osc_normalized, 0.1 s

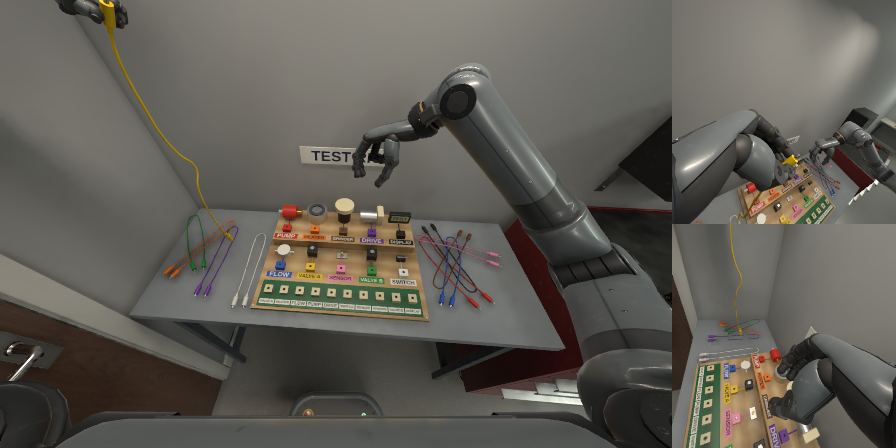R 542 -76 336, -25 23 -94, 69 72 0, 36, tips 17 21 123, 26 73 124, 6 73 125, -13 40 67. L 520 296 611, -31 -75 -58, -93 37 2, 7, tips 16 -34 123, 24 -58 125, 6 -56 125, -13 -42 57. Base. Head 0 49. Camera 128 0 643, 66 0 -75, 0 -100 0

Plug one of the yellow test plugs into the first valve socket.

[0.000, 0.000, 0.000, 0.000, 0.000, 0.000, 0.25, 0.000, 0.000, 0.000, 0.000, 0.000, 0.000, 0.000, 0.000, 0.000, 0.000, 0.000, 0.000, -0.012, -0.061, 0.129, -0.018, 0.008, 0.061, 1.00, 0.000, 0.000, 0.000, 0.000, 0.000, 0.000, 0.000, 0.000, 0.000, 0.000, 0.000, 0.000, 0.000, 0.000, 0.000, 0.000, 0.000]
